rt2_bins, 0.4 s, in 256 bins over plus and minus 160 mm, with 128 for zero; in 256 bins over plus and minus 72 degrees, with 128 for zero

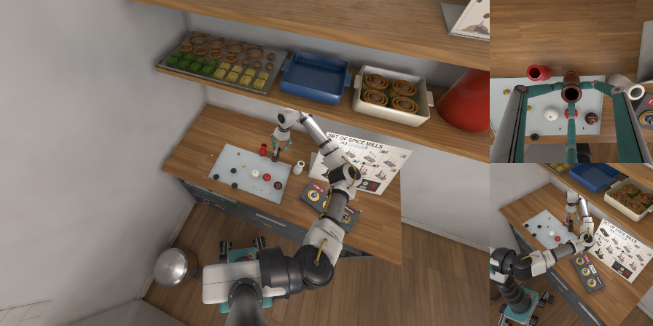R 625 -256 124, 0 0 -100, -86 -51 0, 32, tips 0 -23 199, 20 12 199, -19 11 199. Base. Camera 75 -11 1010, 48 -5 -88, -10 -100 0

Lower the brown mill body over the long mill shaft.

0 127 129 129 128 128 128 230 128 128 128 128 128 128 128 128 128 130 127 128
